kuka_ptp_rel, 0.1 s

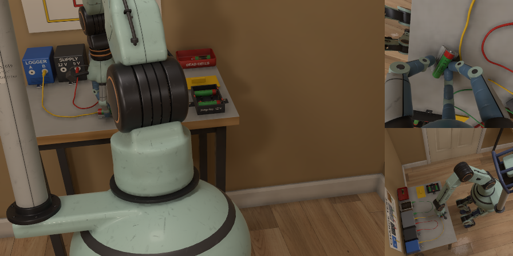R joints -14 24 118 -5 28 27, 387 104 25, 0 0 -100, 99 -15 0, 19, tips 0 -37 146, 7 3 146, -7 3 146. Torso joints 191. Base. Camera -715 4 633, 84 -10 -54, -14 -99 -3

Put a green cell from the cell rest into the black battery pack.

GRIP(3.7)
SET_thumb({thumb_x 0.0, thumb_y 5.6, thumb_z 0.1})
SET_index({index_x -1.6, index_y 0.0, index_z -0.8})
SET_middle({middle_x 1.6, middle_y 0.0, middle_z -0.8})
